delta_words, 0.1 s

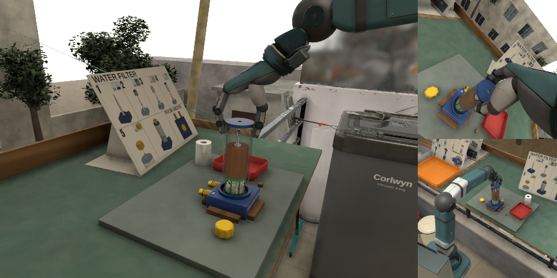R 67 159 539, 0 100 0, -91 0 40, 50, tips 15 14 125, 25 79 125, 7 79 125. Base. Camera 351, 1 32 95, 100 -4 0

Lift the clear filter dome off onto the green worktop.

R up 42 tipaway 0 close 15t502527495i498486498m500486497 B500500500
